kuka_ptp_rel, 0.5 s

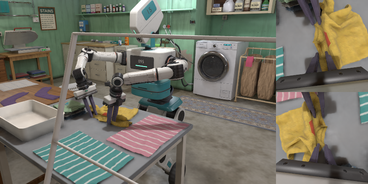R joints 102 21 -114 71 -55 69 -36, 533 -70 18, -10 28 -95, 96 -22 -17, 21. L joints 96 28 -101 81 -73 71 -41, 530 81 17, 0 -26 -97, -100 1 0, 28. Torso joints 214. Base. Camera 1339 941 553, -74 -60 -30, -63 78 -1

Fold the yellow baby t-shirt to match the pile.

R: PTP_REL {A1 -0.09, A2 0.12, A3 0.01, A4 0.18, A5 0.04, A6 -0.17, A7 0.15}
R: GRIP(8.0)
L: PTP_REL {A1 0.02, A2 -0.08, A3 -0.05, A4 -0.01, A5 -0.18, A6 0.01, A7 0.02}
L: GRIP(13.6)
